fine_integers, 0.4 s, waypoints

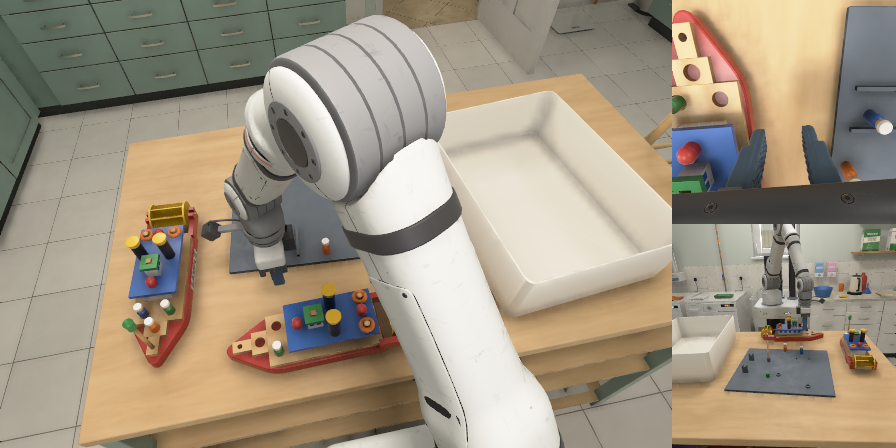R 486 219 112, -1 0 -100, 100 2 -1, 32. Base. Camera 49 156 796, 60 -8 -79, -18 -98 -5
48635,21913,11157,-21984,-22413,100,3158,0,0,0

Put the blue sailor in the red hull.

60436,19821,7978,-21999,-22411,-29,3158,15,3,0
